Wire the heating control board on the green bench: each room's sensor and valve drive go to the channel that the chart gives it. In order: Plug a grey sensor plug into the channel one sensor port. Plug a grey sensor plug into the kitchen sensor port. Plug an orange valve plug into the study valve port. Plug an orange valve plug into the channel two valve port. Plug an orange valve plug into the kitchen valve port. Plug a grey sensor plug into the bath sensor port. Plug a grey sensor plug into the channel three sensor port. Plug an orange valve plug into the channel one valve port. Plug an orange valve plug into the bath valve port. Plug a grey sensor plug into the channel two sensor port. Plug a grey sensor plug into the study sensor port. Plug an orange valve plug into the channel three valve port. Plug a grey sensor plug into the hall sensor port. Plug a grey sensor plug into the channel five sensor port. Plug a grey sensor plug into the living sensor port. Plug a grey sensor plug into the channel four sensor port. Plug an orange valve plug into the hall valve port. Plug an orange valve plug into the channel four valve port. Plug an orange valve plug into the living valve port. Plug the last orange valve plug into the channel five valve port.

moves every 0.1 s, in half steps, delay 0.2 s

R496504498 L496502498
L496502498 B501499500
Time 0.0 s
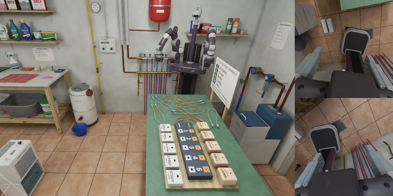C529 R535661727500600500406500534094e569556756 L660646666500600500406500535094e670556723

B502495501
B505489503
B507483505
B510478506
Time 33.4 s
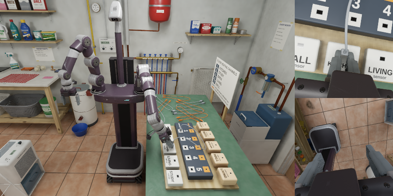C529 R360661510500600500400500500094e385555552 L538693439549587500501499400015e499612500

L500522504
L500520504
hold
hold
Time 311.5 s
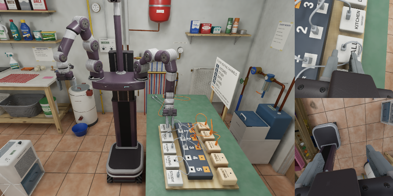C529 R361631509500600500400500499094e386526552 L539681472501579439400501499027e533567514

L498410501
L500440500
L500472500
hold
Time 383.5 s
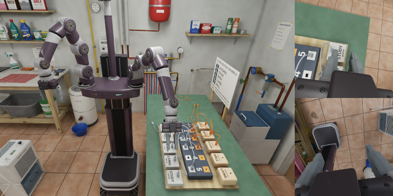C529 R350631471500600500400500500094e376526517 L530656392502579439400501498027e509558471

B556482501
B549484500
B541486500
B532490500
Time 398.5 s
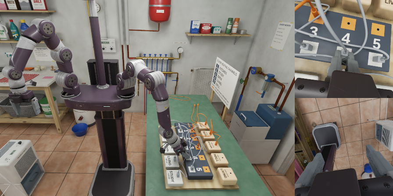C529 R338631434500600500400500500094e363526478 L559692416560580502502500400015e508581436

L501500502
hold
hold
hold
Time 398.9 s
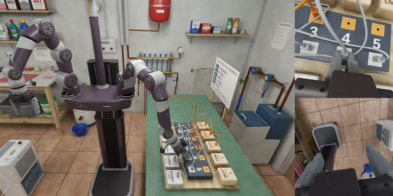C529 R338631434500600500400500500094e363526478 L559692416560580502502500400015e508581436

hold
L499498503
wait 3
L499498503500500500512
hold
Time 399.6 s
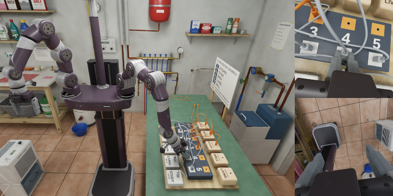C529 R338631434500600500400500500094e363526478 L559691416560580502502500400015e508581436

hold
hold
L494490502
L479466501
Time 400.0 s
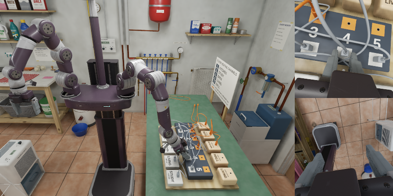C529 R338631434500600500400500500094e363526478 L559691417560580502502500400027e509581436

L467434504
L464402511
L469382515
L480380517501498502500
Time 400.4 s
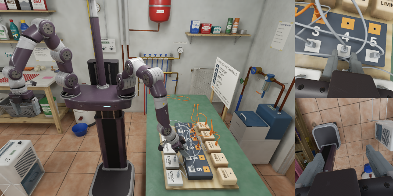C529 R338631434500600500400500500094e363526478 L556685417560580501502500400027e505574437

L489388521
L496406519
L498428515
L500462507
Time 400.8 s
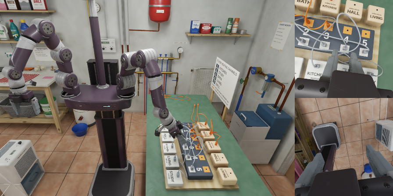C529 R338631435500600500400500500094e363526478 L551661420559580501502500400027e497553446

L499488503
hold
hold
B499501500
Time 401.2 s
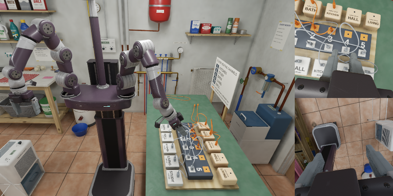C529 R338631435500600500400500500094e363526478 L551651421559581502502500400027e495546450

B492508500
B480518500
B469527501
B462534501
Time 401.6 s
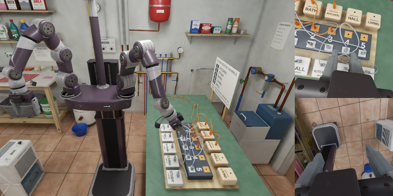C529 R338631435500600500400500499094e364526479 L551651422559580502503501400027e496546451

B459537501
L504500502 B461534501
B468528501
B479519500
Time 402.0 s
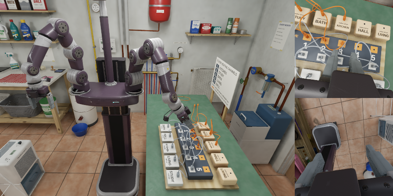C529 R351631449500600500400500499094e378526494 L563651436559581502503501400027e509546467

hold
hold
hold
hold
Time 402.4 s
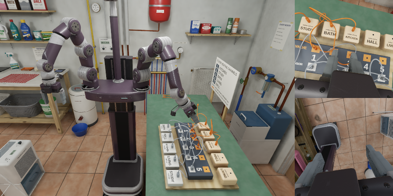C529 R362630461500600500400500499094e386526503 L575651449559581502503500400027e517546476

hold
hold
hold
hold
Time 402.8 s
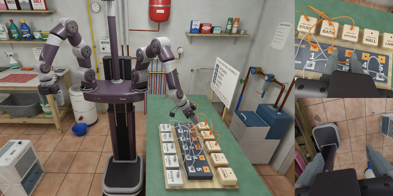C529 R361631459500600500400500499094e386526503 L573651447559581502503501400027e517546476

hold
L509500532513508501500
L523504571527518505500
L535506601535524506500
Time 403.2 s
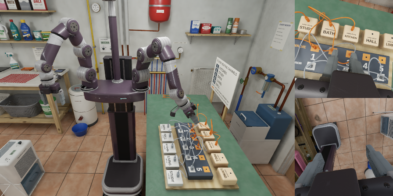C529 R361631460500600500400500499094e386526503 L574651447559581502503501400027e518546476

L539508618539528509500
L541508625543530513500
L540506628546532513500
L539506626546532513500
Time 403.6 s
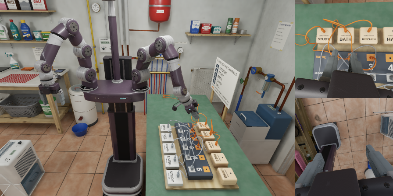C529 R361631460500600500400500499094e386526503 L580653466557582511486523404027e523545482

L540508628546530516500
L540508628545530519500
L542506627543532520500
L542506627542532521500
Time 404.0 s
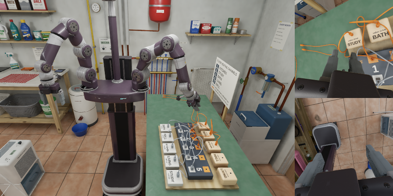C529 R361631460500600500400500499094e386526503 L590655492552582525461549422027e532545492

L540506628543530523500
L539506626541530524500
L539506626540530527500
L541504625539530528500
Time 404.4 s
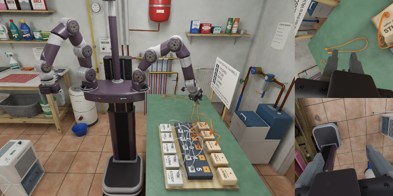C529 R361631460500600500400500499094e386526503 L599657518546580538436559451027e542548503

L541504625540530529500
L539506626538528530500
L537512623537528533500
L535534612536528534500
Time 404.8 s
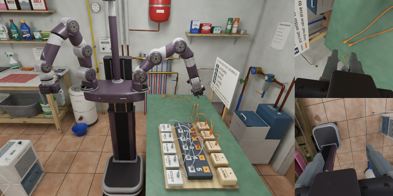C529 R361631460500600500400500499094e386526503 L607658541540578549419555480027e550554516

L531560598534528535500
L521586572534526535500
L511600543531524535500
L504596521526520531500
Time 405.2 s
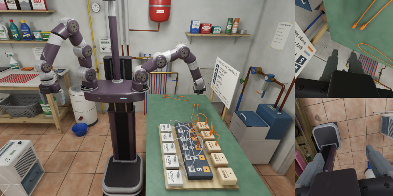C529 R361630460500600500400500499094e386526503 L616666569531572561405530513027e559568527

L499584510520516525500
L500572504511510514500
L500564504506506506500
L499540503
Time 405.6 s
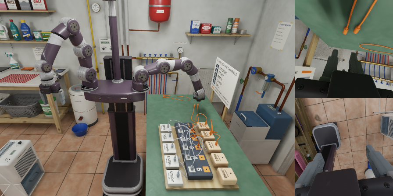C529 R361630460500600500400500499094e386526503 L618686576524567570405503530027e566590528

hold
hold
L498498497499500498500
L499498498
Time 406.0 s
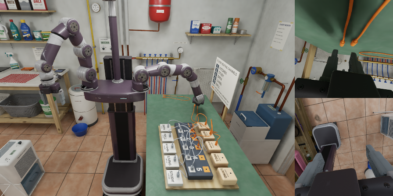C529 R361630460500600500400500499094e386526503 L618696576524565572405499533027e567600529

L501500502
L509508518
L517518534500502500500
L516522537
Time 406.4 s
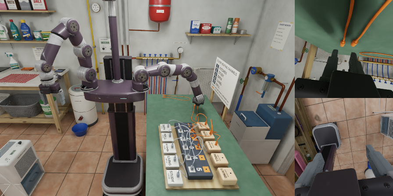C529 R361631460500600500400500499094e386526503 L618696576525566571406500533027e567600529

L512522530
L508520521499502498500
L505518511
L502514506
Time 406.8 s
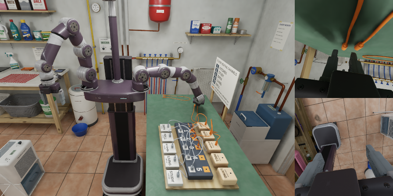C529 R361630460500600500400500499094e386526503 L621700583525566571406500533027e566607533

L499514503502500499493
hold
L499502498500502500480
hold
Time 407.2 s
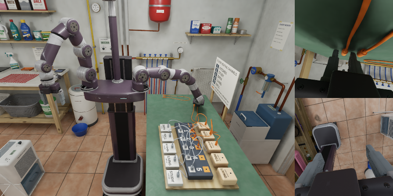C529 R361631460500600500400500499094e386526503 L623704585526566571406500534020e565612534

hold
hold
L499492498
L500458496503498493500
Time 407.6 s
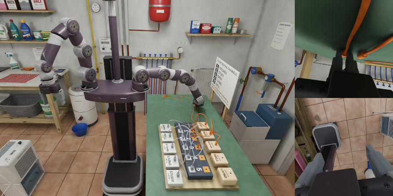C529 R361630460500600500400500499094e386526503 L623705585526566571406500535011e565613534

L501420490504498488500
L504388483507498484500
L505374478508498479500
L508372464502494477500
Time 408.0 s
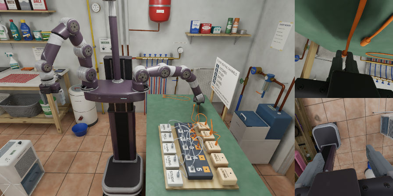C529 R361630460500600500400500499094e386526503 L623694584530563572406505534011e566604533

L511382446494492480500
L515406419480490484500
L519434396468490490500
L522464377460492497500
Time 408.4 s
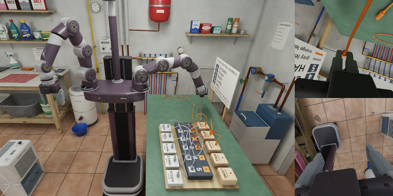C529 R361631460500600500400500499094e386526503 L625669575537558572407520531011e564582528

L523488367454494503500
L524500362453496504500
L523502360451498505500
L520502362454500505500
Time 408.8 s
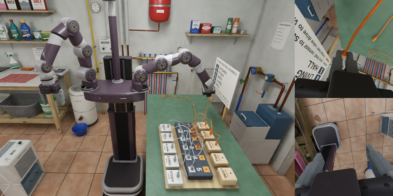C529 R361631460500600500400500499094e386526503 L630663549534576555406529518011e561571518

L518500359454500505500
L512502358454502505500
L508500358454502505500
L500500358454504505500
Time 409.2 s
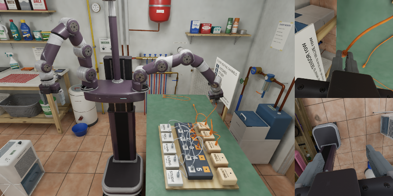C529 R361631460500600500400500499094e386526503 L634664523530590532405529508011e561570510

L497498356455504504500
L495496357455504504500
L493496358455504504500
L493496358455504504500
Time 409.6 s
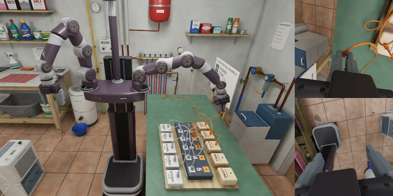C529 R361631460500600500400500499094e386526503 L634664494527596503404527501011e561572503

L492494359455504504500
L487494359455502504500
L478494360457502503500
L464492364457502503500
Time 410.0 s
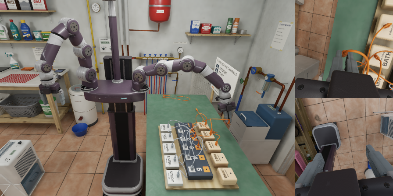C529 R361631460500600500400500499094e386526503 L633664464523594474403522496011e561577496

L450492368455502504500
L436500380457500506500
L426514393460500508500
L434544421475500513500
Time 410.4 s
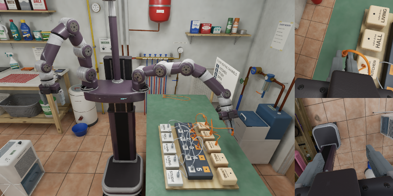C529 R361631460500600500400500499094e386526503 L624664432519581444402516490011e560580488

L447570446489498516500
L463576467499498517500
L475566483503500512500
L487538494
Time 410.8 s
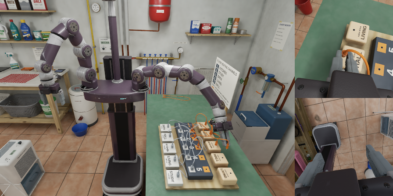C529 R361631460500600500400500499094e386526503 L612675417512574433401504487011e558586481

hold
hold
hold
hold
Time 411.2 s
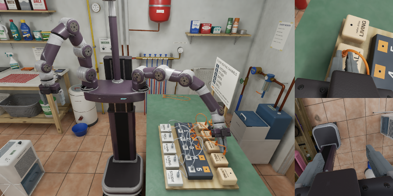C529 R361631460500600500400500499094e386526503 L610682415509575434401501488011e558594479

hold
L498500501501500502500
L497504502
L497508502
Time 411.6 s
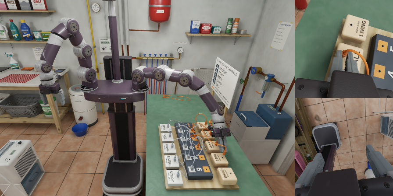C529 R361631460500600500400500499094e386526503 L610682415509575434401501488011e558594479

L497510502
L496508500503498501500
L497508499
L498506501
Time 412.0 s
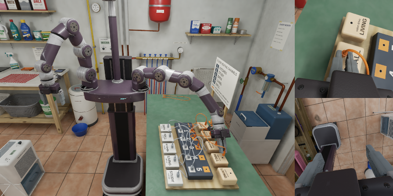C529 R361631460500600500400500499094e386526503 L610684415508576435401500488011e558596479

L498506501
L498506504
L497508502
L498508501
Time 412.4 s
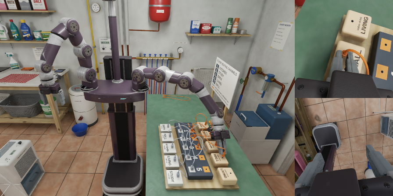C529 R361631460500600500400500499094e386526503 L609686415508576436401499487011e558597478

L498510501
L498512501
L497514502
L497516502
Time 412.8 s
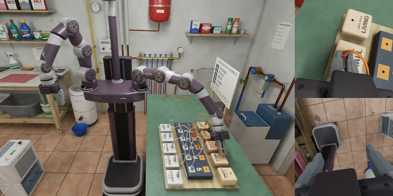C529 R361631460500600500400500499094e386526503 L609687415508576435401500487011e558599478

L497518502
L497520502
L495520503
L495520503
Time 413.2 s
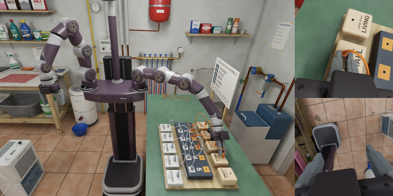C529 R361631460500600500400500499094e386526503 L609688415509575435401500487011e558600479

hold
hold
L497508502
L499502503503500501515
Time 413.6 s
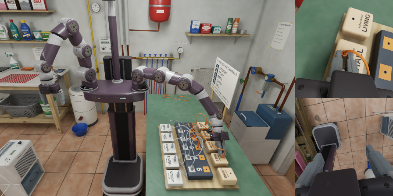C529 R361631460500600500400500499094e386526503 L609689415509575435401500487012e558601479

hold
hold
hold
L496492505
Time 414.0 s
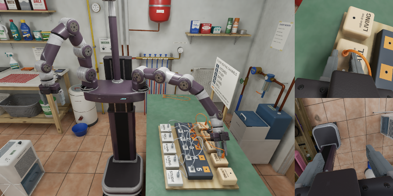C529 R361631459500600500400500499094e386526503 L610690415508576436401500487027e558601479

L492478517
L490460532
L488434541
L486412545
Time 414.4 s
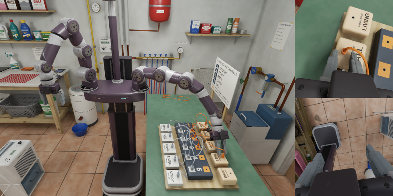C529 R361631459500600500400500499094e386526503 L609687417509576436401500487027e558598479

L482398539501502502500
L482394535
L482400528
L482408523
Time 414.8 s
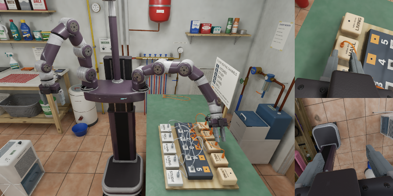C529 R361631460500600500400500499094e386526503 L606669426509576436401500487027e557579484

L484420520
L486436516
L491462508
hold
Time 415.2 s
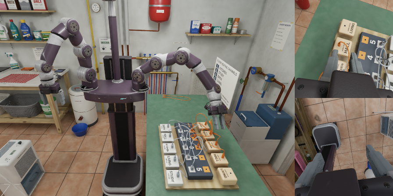C529 R361631460500600500400500499094e386526503 L604651430509576436401500487027e551563489

hold
hold
B499500500
B492500500
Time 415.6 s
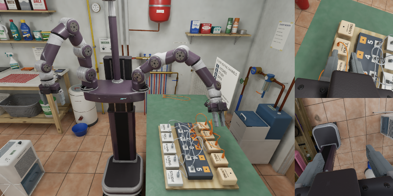C529 R361631460500600500400500499094e386526503 L603648431508576436401500487027e549560490

L498496504 B479500500
B464500500
B451500500
B443500500
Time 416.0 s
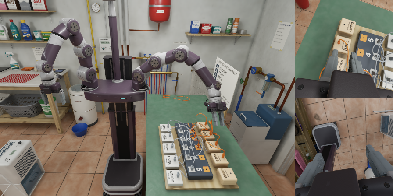C529 R361631464500600501400500499094e386526507 L603649435508577437401500487027e549560494

B440500499
B441500499
B448500500
B458500500
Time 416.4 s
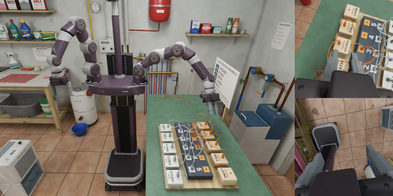C529 R361630491500600500400500499094e386526530 L603648462508576436401500487027e549560517

B472500500
B487500500
hold
hold
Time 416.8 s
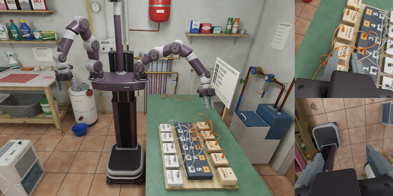C529 R361630507500600500400500499094e386526547 L603648477508576435401500488027e549560534

hold
hold
hold
hold
